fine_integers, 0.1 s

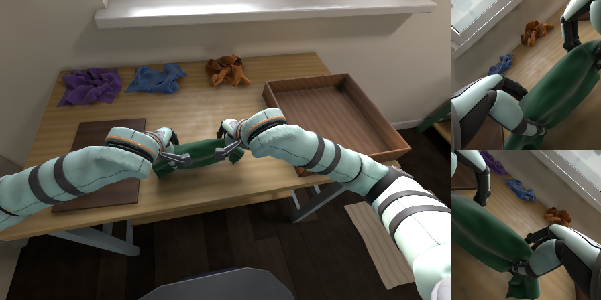R 492 -88 47, 2 17 -98, 100 8 3, 11, tips 14 20 105, 25 47 106, 4 40 103. L 488 41 46, 3 -17 -98, -100 5 -4, 47, tips 13 -2 104, 17 -62 106, 3 -61 106. Base. Camera 202 -16 488, 52 -14 -84, -18 -98 5
49177,-8834,4665,-20542,-22286,-2134,1088,1402,2030,10500,2516,4746,10603,430,4010,10263,48842,4134,4589,20857,-22036,2190,4664,1267,-219,10428,1745,-6179,10575,318,-6107,10634,0,0,0

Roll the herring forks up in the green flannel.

49104,-8669,4694,-20423,-22360,-2156,0,1456,4603,9675,1694,3106,9905,430,3765,10126,48857,4003,4649,20822,-22035,2205,3155,1452,-3462,9948,1702,-4510,10131,372,-5057,10311,1,0,0
